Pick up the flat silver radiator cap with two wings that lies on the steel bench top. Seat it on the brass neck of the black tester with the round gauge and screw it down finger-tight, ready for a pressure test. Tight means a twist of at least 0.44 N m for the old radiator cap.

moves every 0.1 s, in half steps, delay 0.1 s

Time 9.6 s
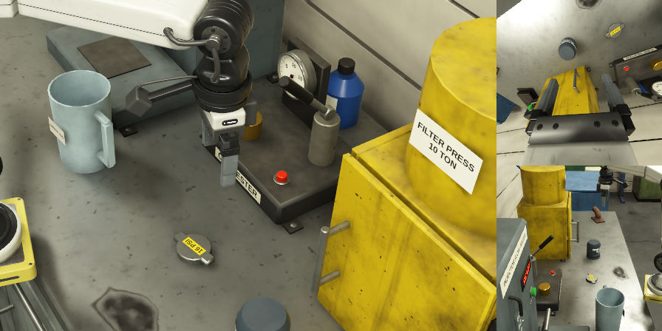C542 R501670436500600500468500595068

hold
R500504503500496500500
R498512510500488500500
R493534526500466500500
R490562545500438500500
R487586560500416500500
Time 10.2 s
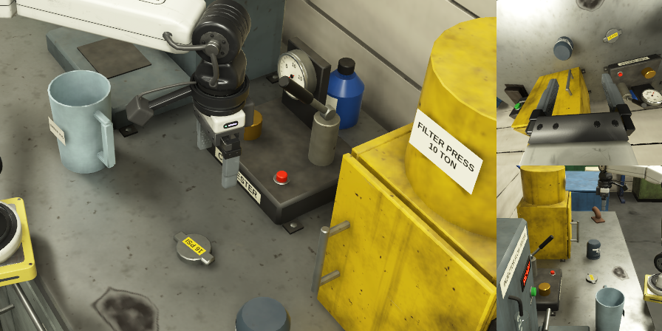C542 R500675439500600500452500588068

R485598570500404500500
R485604572500400500500
R483606571500398500500
R484610568500396500500
R485610567500396500500
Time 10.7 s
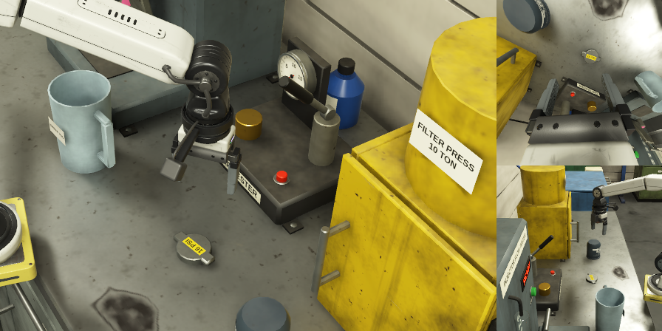C542 R496701457500600500402500519068

R487612563501400502500
R488614557501404502500
R487614550502416499500
R489612543502432499500
R494598531500456500500
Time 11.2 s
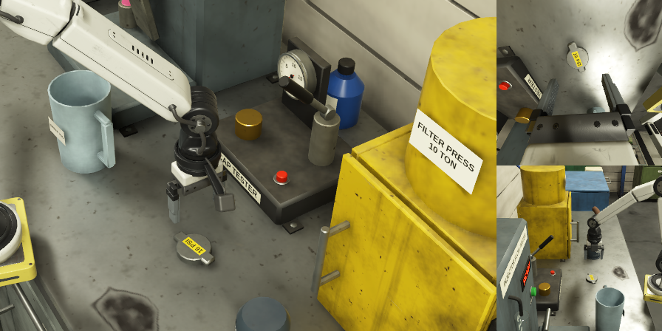C542 R492731473500600500420500439068

R497578518500476500500
R499552508
R500528503
R500512500500500500500
hold
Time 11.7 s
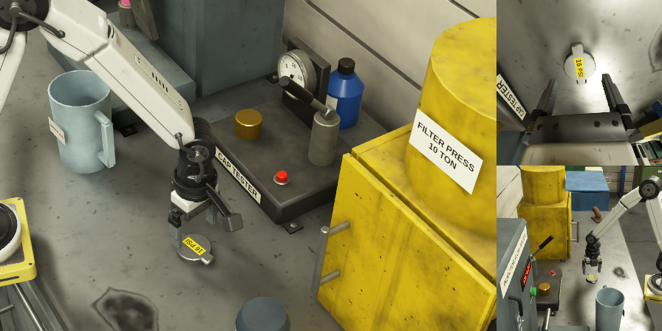C542 R492747476500600500431500427068

R500500500
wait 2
R500504500
R502512499
R500526497
R500536497
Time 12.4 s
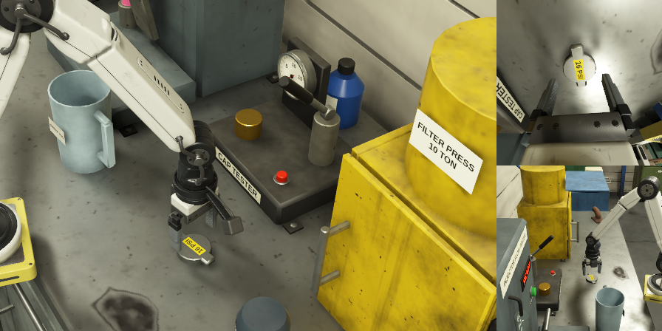C542 R492749476500600500431500427068

R499538498
R500534500
R500522500
R500512500
hold
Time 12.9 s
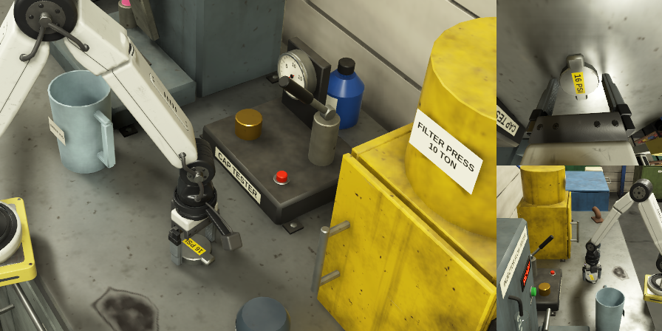C542 R492757476500600500431500427068

hold
R500500500500500500479
hold
hold
hold
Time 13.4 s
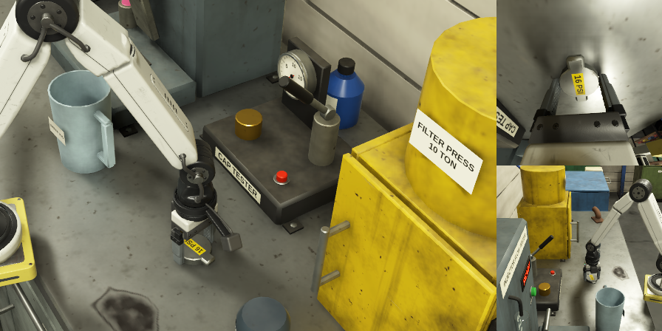C542 R492757476500600500431500427059

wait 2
R500490500500504500500
R501476502500506500500
R505446512500514500500
R509418524500522500500
R516404544500526500500
R524406566500528500500
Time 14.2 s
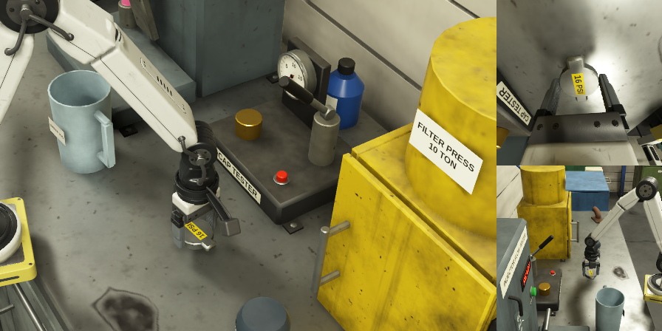C542 R493747478500600500424500435059

R529420588500530500500
R533434600500532500500
R537452607500532500500
R538464612502530499500
R539476616502530499500
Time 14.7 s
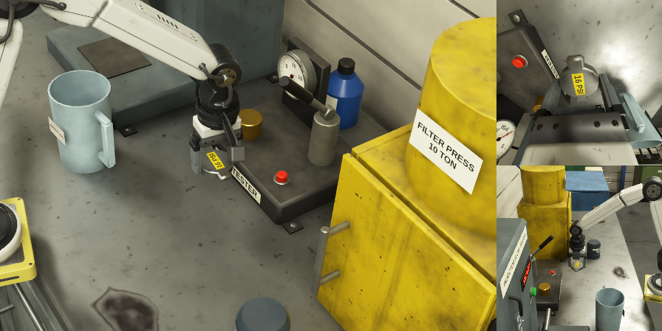C542 R501727501500600499410500457059

R542484616501528502500
R539492613501524502500
R536498606502518499500
R529500588502510499500
R524504566500504500500
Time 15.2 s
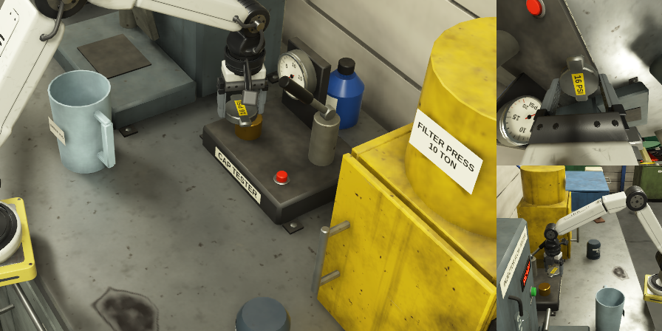C542 R510723530500600500402500479059

R515504540500502500500
R508502519
hold
R500500503
hold
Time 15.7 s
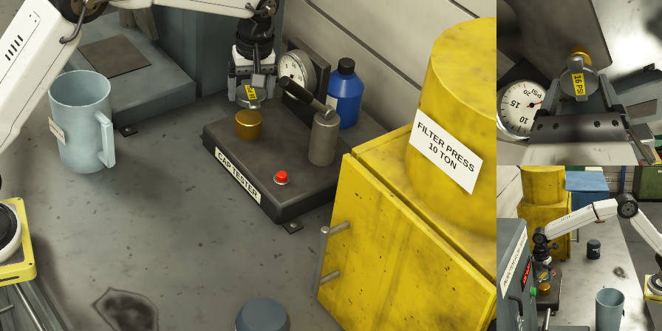C542 R514724540500600500402500481059

R500500500
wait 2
R500506500
R500514500
R499526498
R500534497
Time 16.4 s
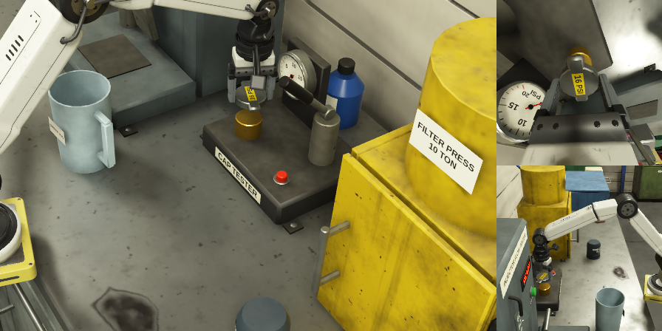C542 R514725540500600500402500481059

R502534499
R500528500
R500520500
R500514500
R500510500
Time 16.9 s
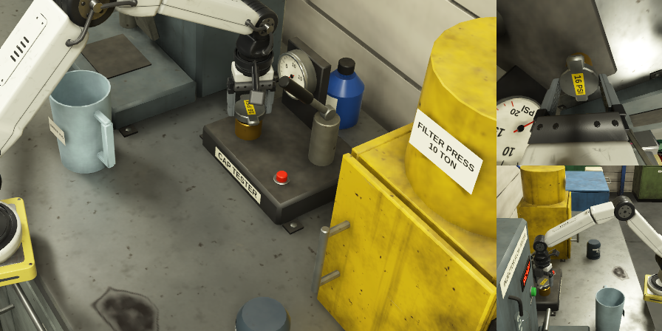C542 R514733540500600500402500481059

R500508500
hold
hold
R500506500500516500500
R500506500500534500500
R500506500500560500500
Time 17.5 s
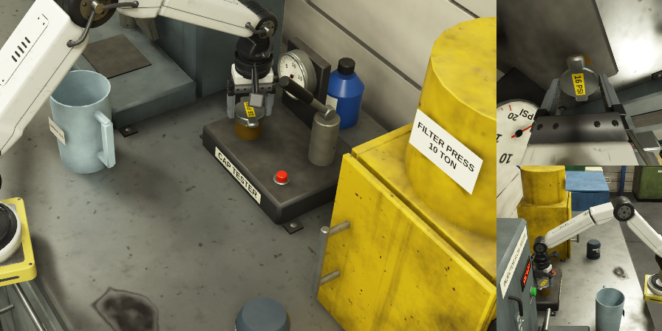C542 R514734540500600500401500485059

R500504500500580500500
R500504500500594500500
R500504500500600500500
R500504500500602500500
R500504500500602500500
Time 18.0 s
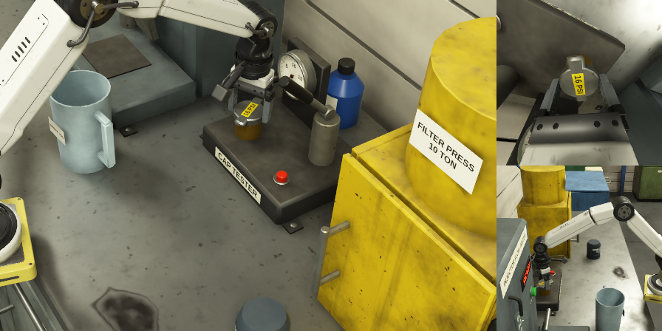C542 R514734540500600500415500552059

R500504500500602500500
R500504500500604500500
R500504500500600500500
R500504500500590500500
R500502500500576500500
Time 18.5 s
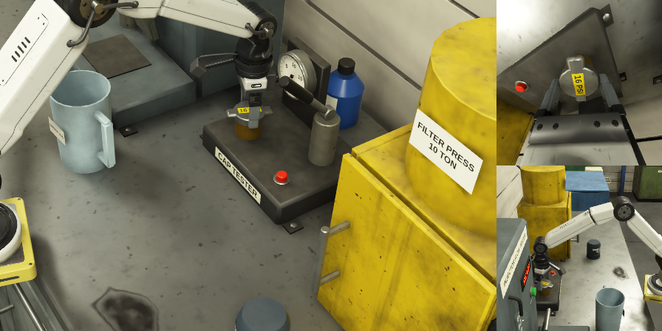C542 R514734540500600500488500599059

R500502500500560500500
R500502500500548500500
R500502500498536501500
R500502500498526501500
R500502500500520500500
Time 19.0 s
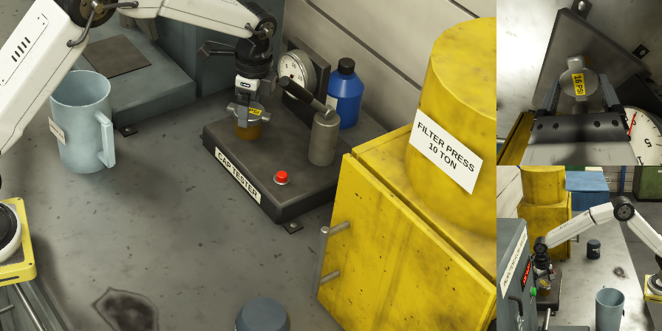C542 R514734540500600500536500593059

R500502500500514500500
hold
hold
R500502500498506501510
hold
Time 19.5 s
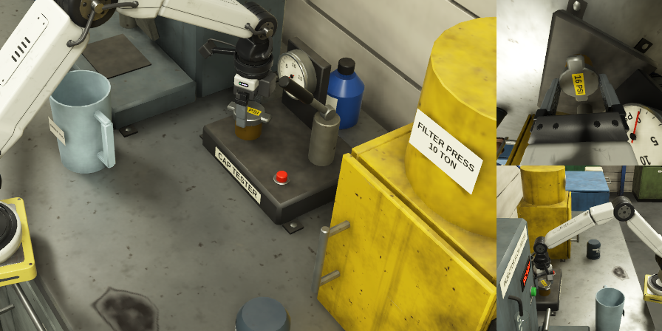C542 R514734540500600500543500591059

hold
hold
R500498500
R500490500
R499474498
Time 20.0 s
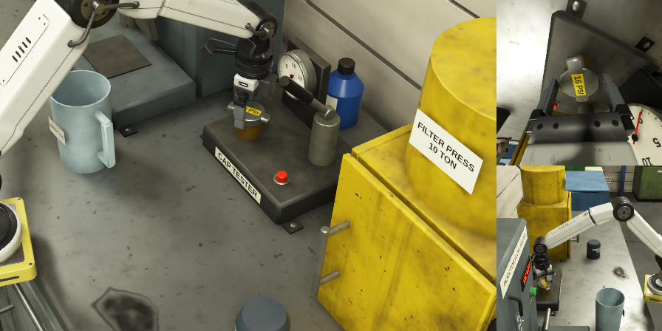C542 R514734540500600500545501589068

R497448497
R492426494
R483414488
R477420485
R476436484
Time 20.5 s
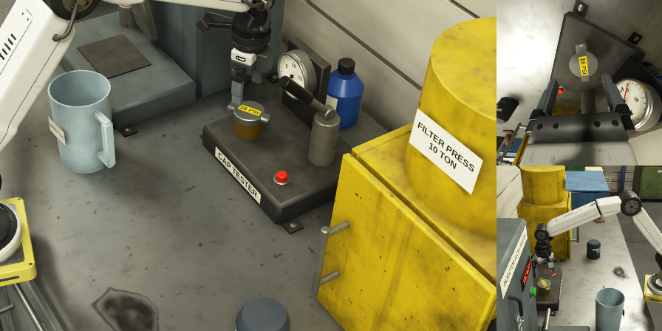C542 R511717538500600500545500589068

R480456488
R486476493
R493492495500500500500
hold
R500500500
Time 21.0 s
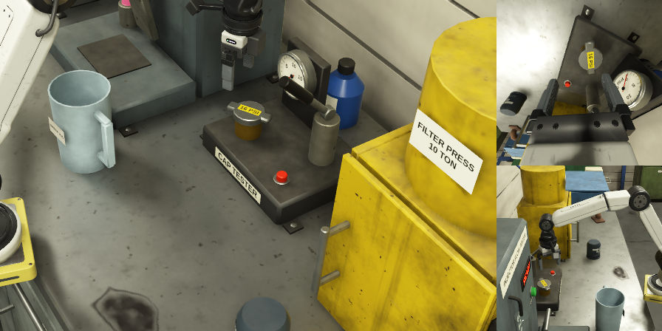C542 R508709536500600500545500589068

hold
hold
hold
hold
hold
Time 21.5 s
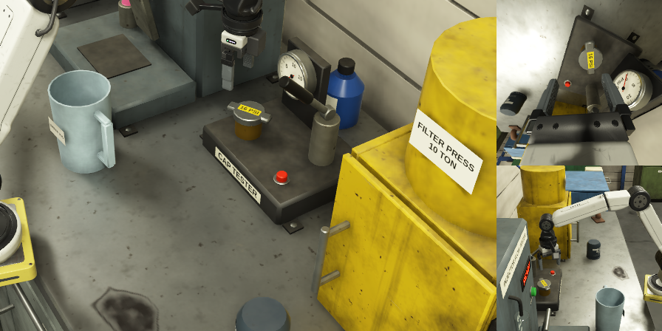C542 R508709536500600500545500589068

hold
hold
hold
hold
hold
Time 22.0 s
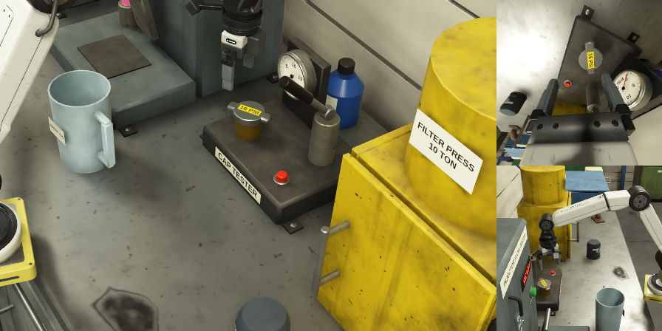C542 R508709536500600500545500589068

done
